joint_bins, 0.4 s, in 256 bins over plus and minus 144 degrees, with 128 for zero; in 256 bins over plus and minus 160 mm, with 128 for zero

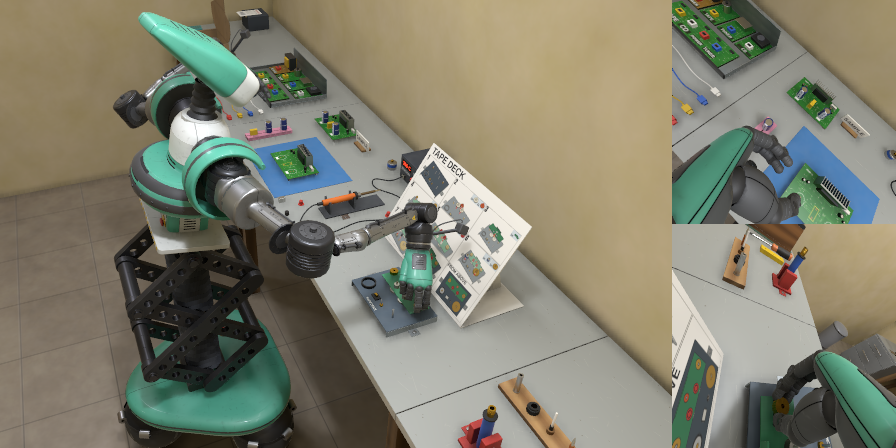R joints 89 77 -87 96 61 -109 135, 438 -516 46, 0 0 -100, -48 -88 0, 12, tips 10 31 124, 23 56 124, 6 60 126, -10 41 58, -21 40 53. L joints 138 128 -101 128 93 -83 80, 365 425 199, 33 -72 -61, -53 -67 51, 32, tips 15 -24 124, 24 -70 125, 6 -70 125, -10 -40 66, -21 -39 60. Torso joints 193. Base. Camera -210 -1427 1096, 34 73 -60, 91 -41 2

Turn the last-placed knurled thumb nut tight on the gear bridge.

127 126 129 123 131 125 135 0 129 128 128 128 128 128 128 127 128 128 128 127 128 128 128 128 128 128 128 128 128 128 84 128 128 128 128 128 128 128 128 128 128 128 128 128 128 128 128 128 128 128
